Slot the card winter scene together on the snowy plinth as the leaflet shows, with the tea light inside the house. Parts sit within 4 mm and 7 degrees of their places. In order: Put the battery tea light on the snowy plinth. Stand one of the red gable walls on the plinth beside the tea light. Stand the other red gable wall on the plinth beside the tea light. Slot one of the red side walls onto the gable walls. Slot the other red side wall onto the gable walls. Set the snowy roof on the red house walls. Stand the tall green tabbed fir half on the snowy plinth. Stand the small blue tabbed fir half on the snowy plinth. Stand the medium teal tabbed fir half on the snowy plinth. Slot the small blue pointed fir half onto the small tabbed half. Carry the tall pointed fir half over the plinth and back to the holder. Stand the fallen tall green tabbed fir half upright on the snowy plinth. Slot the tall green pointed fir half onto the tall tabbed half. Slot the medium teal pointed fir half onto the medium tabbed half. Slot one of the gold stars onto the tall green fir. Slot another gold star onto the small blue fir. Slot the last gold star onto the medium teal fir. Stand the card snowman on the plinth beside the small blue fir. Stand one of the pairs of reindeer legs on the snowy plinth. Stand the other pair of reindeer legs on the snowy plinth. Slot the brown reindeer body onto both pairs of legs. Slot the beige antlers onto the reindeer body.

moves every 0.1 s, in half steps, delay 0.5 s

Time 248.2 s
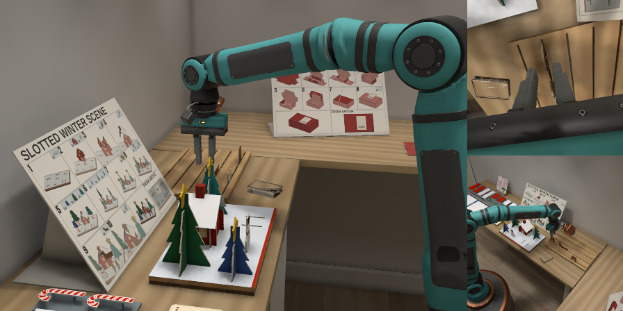C520 R484611559500600500402500520022

R501564498
R501562498
R502542496
hold
R501504498
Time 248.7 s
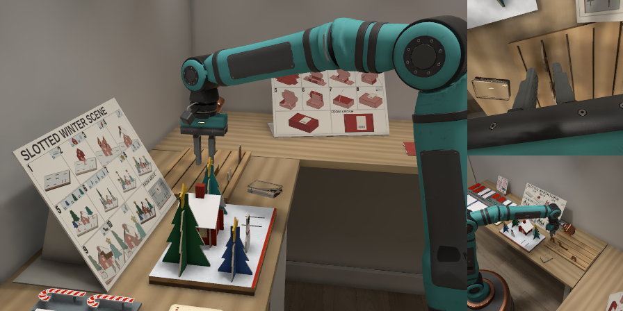C520 R484611559500600500402500520022

R501498498500500500478
hold
hold
hold
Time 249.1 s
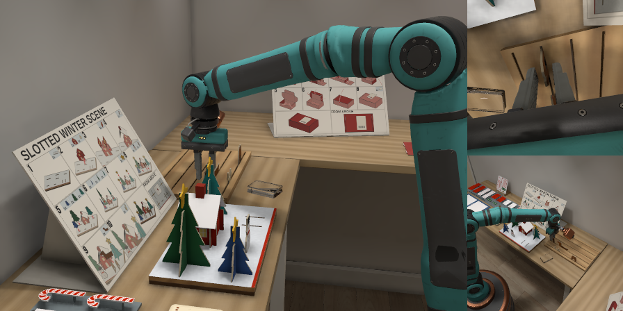C520 R484622559500600500402500520022

hold
hold
R504470497500502500500
R510444494500508500500
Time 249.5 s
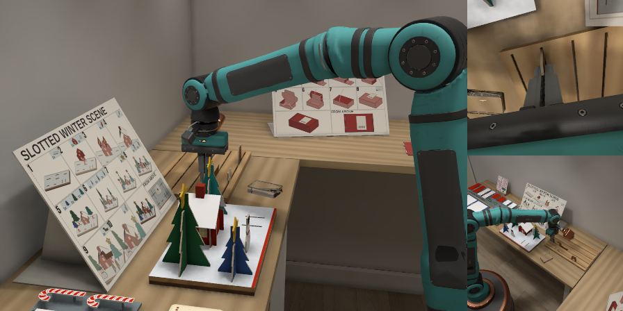C520 R484623559500600500402500520003

R528426486500522500500
R547432475500536500500
R558452468500544500500
R561468462499548497500
R558482459499550497500
R557488458499550497500
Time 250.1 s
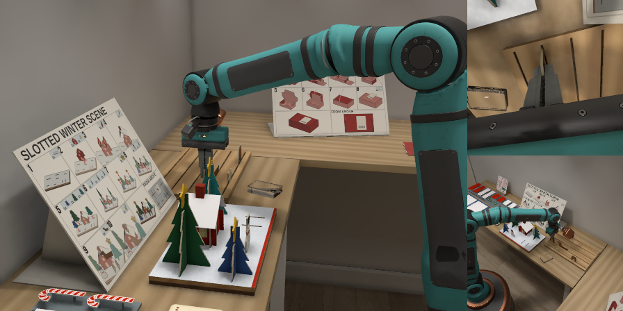C520 R484618558500600500403500522003

R554494454498550499500
R552494450498548499500
R547496446498550499500
R545496442499550497500
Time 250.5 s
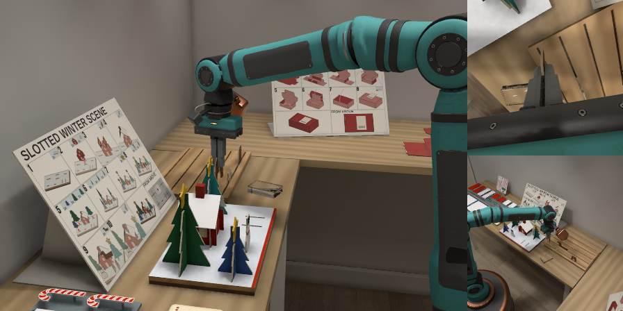C520 R492611554500600500409500542003

R539496439499550497500
R536498438498548499500
R529498434498548499500
R525500432498548499500
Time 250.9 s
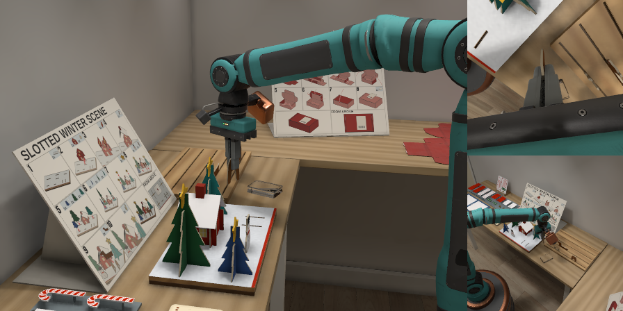C520 R502609546500600499428501569003

R519500431498550499500
R515502431498550499500
R509504428498550499500
R507506429498548499500
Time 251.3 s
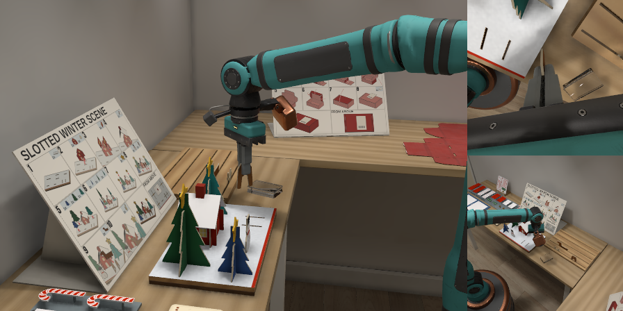C520 R509609537501600499451502587003

R502510428497548501500
R498518431497548501500
R496530436497544501500
R494540447497538501500
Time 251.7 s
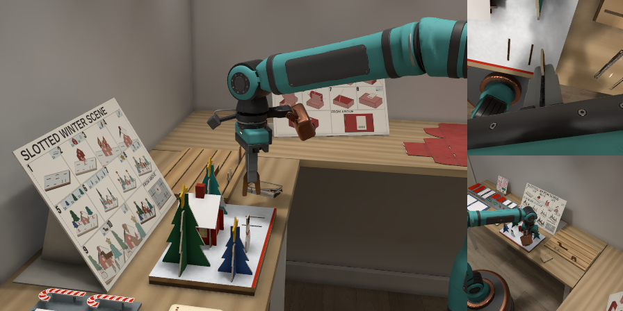C520 R512610525501600498478502598003

R496534466499524502500
R499520481
R501504494
R501498498500500500500
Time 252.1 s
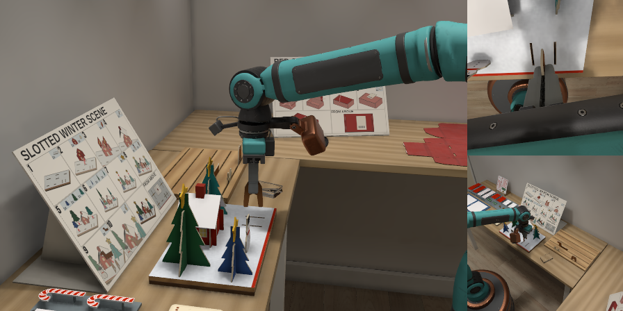C520 R512612514500600497506503600003

hold
hold
R502506501
R502512501
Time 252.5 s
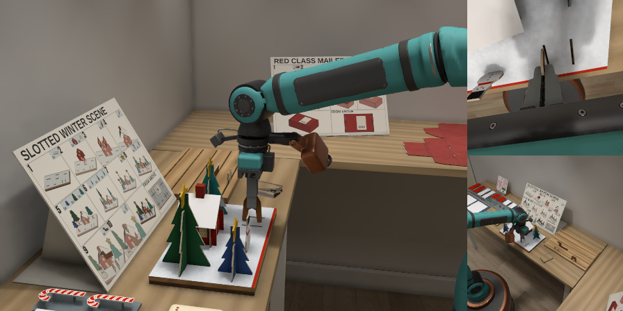C520 R512618508499600497520503598003

R502516501
R500514500
R502508501
R503504504
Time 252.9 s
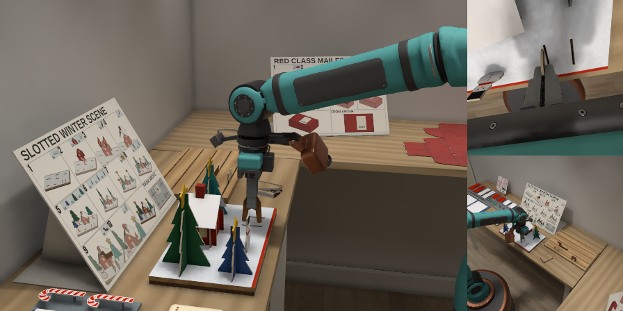C520 R512617508499600497520503598003

R503500506
hold
R502502501503500499500
R502504496505500498500
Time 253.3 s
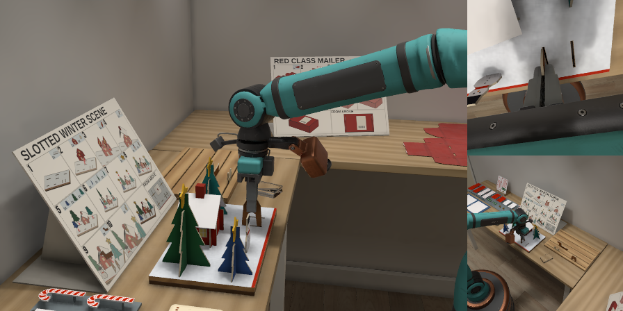C520 R512620508499600497520503598003

R500508496508500498500
R500510496
R500508496
R501504498
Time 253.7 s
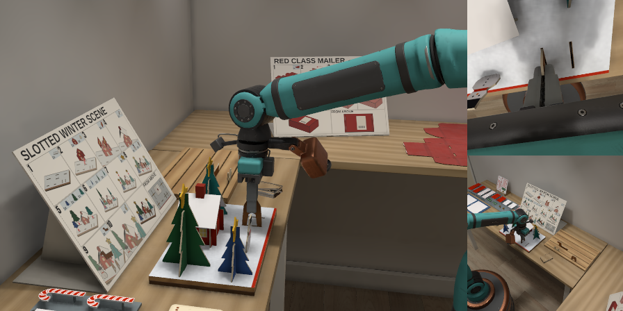C520 R512620509499600496520504598003

hold
hold
hold
hold
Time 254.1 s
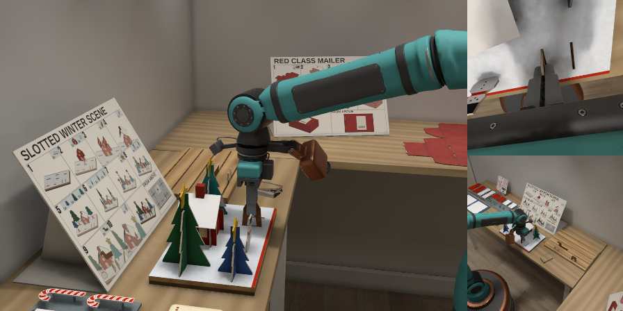C520 R512622508500600500520500598003

R501498498502500501510
R501498498502500501505
hold
hold
hold
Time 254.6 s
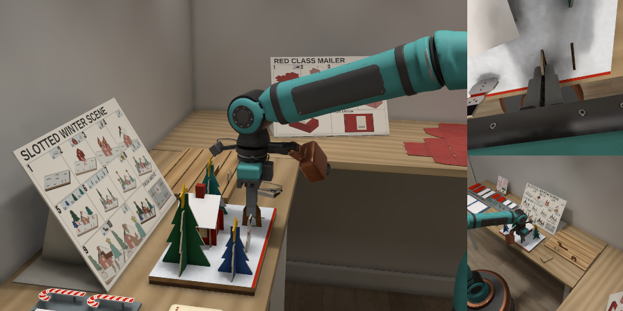C520 R512623508500600500520500598003

hold
hold
hold
hold
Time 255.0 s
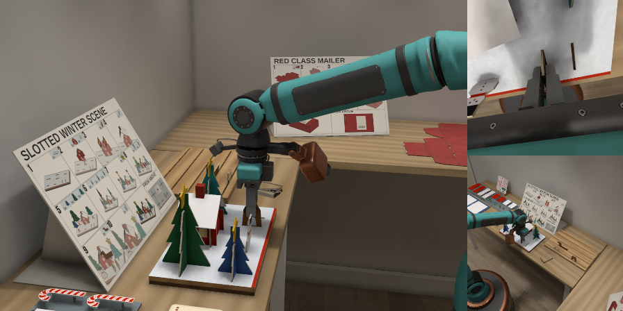C520 R512623508500600500520500598006

R502498501
hold
hold
hold
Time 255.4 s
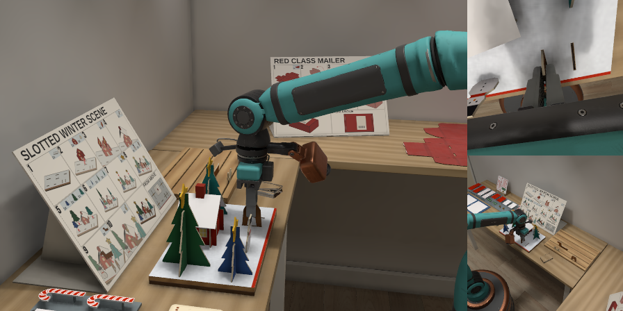C520 R512623508500600500520500598006

R503498499
hold
hold
hold
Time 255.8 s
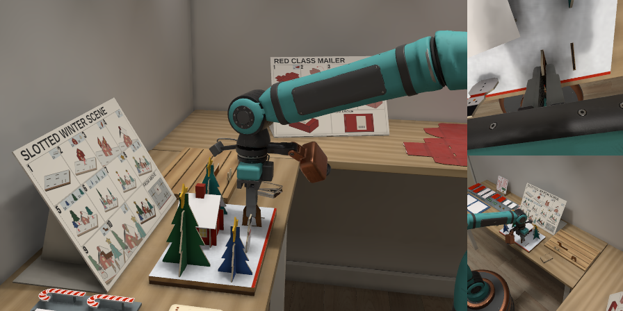C520 R512623508500600500520500598006

hold
hold
hold
R502472501500498500517
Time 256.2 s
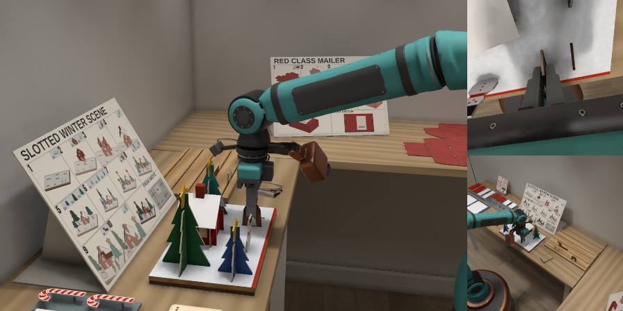C520 R512623508500600500520500598006

R502446505
R500422525500488500500
R499420552500478500500
R498438580500464500500
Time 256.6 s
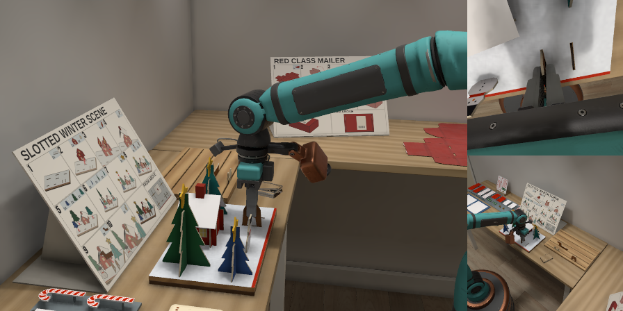C520 R512623508500600500520500598006

R497460598500458500500
R498480606500454500500
R499490608500454500500
R500496609502454501500
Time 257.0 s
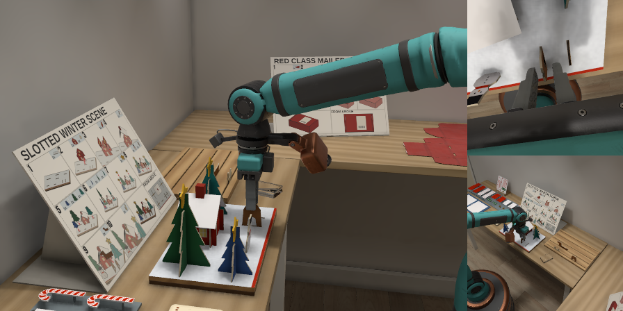C520 R512618509500600500519500598023

R498498610502454501500
R498500610503452499500
R498500610503452499500
R498500610503452499500
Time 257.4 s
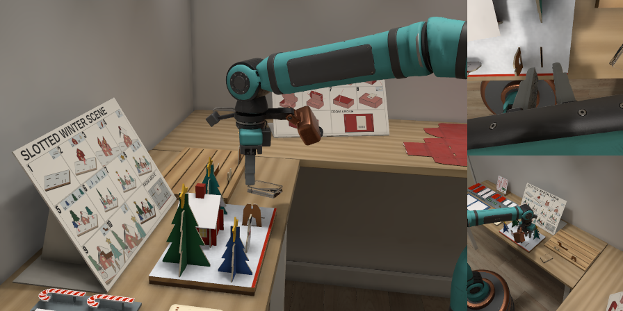C520 R511608524500600500496500600023

R499498608502454501500
R499498608502454501500
R499498608502454501500
R499500608500454500500
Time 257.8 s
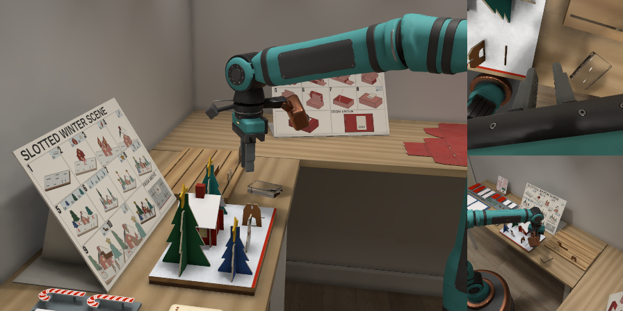C520 R510607542500600499470501595023

R497500607500454500500
R497500607502454501500
R499500608502454501500
R497500607502454501500
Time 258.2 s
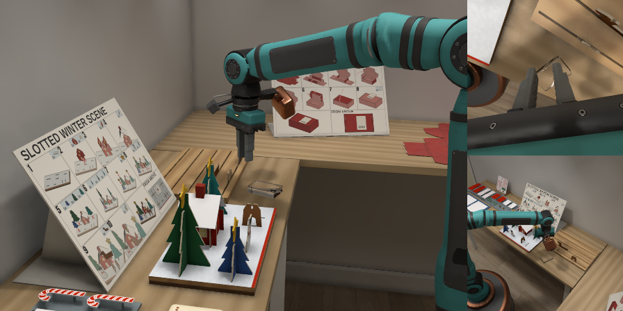C520 R509607561500600500445500583023

R499502608502454501500
R497504607502452501500
R498506606502454501500
R498512597501458498500
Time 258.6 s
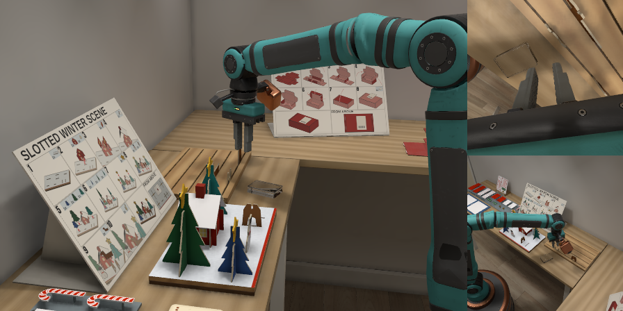C520 R508608579500600499424501566023

R498516583501464498500
R498514554502476501500
R500506525502488501500
hold
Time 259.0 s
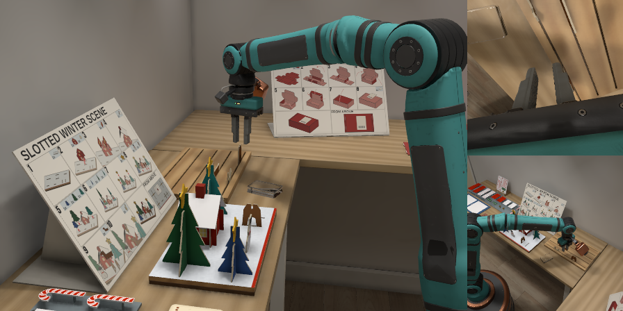C520 R507608597500600500410500543023

hold
hold
hold
hold
